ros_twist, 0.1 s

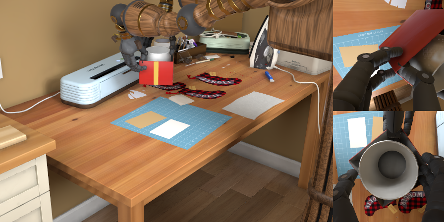R 697 -16 234, -12 39 -92, 99 10 -8, 115, tips 0 -67 145, 23 65 147, 0 66 147, -23 64 147. L 707 82 184, -3 -37 -93, -9 -92 37, 3, tips 0 13 144, 23 13 139, 0 -8 148, -23 9 139. Camera -469 1354 780, 58 -71 -41, -77 -64 2

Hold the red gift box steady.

right_twist: {linear: {x: 0.000, y: -0.003, z: 0.020}, angular: {x: 0.00, y: 0.00, z: 0.00}}
right_gripper: {position: 0.115}
right_thumb: {thumb_x: 0.000, thumb_y: 0.000, thumb_z: 0.000}
right_index: {index_x: 0.000, index_y: 0.000, index_z: 0.000}
right_middle: {middle_x: 0.000, middle_y: 0.000, middle_z: 0.000}
right_ring: {ring_x: 0.000, ring_y: 0.000, ring_z: 0.000}
left_twist: {linear: {x: 0.000, y: 0.000, z: 0.000}, angular: {x: 0.00, y: 0.00, z: 0.00}}
left_gripper: {position: 0.000}
left_thumb: {thumb_x: 0.000, thumb_y: 0.000, thumb_z: 0.000}
left_index: {index_x: 0.000, index_y: 0.000, index_z: 0.000}
left_middle: {middle_x: 0.000, middle_y: 0.000, middle_z: 0.000}
left_ring: {ring_x: 0.000, ring_y: 0.000, ring_z: 0.000}
